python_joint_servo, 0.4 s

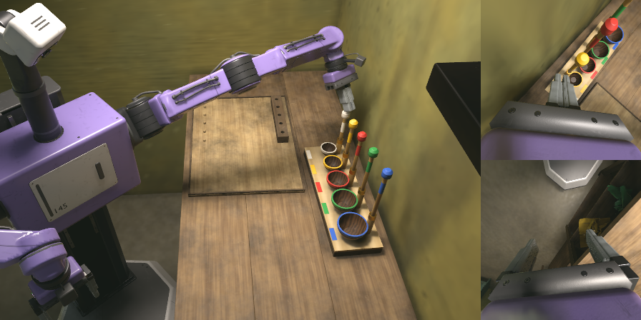R joints 158 40 38 133 -30 -76 81, 355 -161 181, 0 0 -100, 0 100 0, 94. L joints 128 44 -81 48 114 -106 115, 377 788 234, 57 -7 -82, -14 -99 -1, 4. Torso joints 695. Base. Camera 930 -194 1058, -52 49 -70, 68 73 0
right.servo_j([2.754, 0.696, 0.661, 2.316, -0.518, -1.324, 1.420])
right.gripper.move(0.094)
left.servo_j([2.237, 0.775, -1.410, 0.833, 1.992, -1.847, 2.016])
left.gripper.move(0.004)
torso.move(0.695)
base.move(0.000, 0.000, 0.000)

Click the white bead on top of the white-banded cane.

right.servo_j([2.751, 0.690, 0.665, 2.313, -0.516, -1.323, 1.422])
left.servo_j([2.251, 0.789, -1.412, 0.802, 1.979, -1.861, 2.043])
left.gripper.move(0.036)
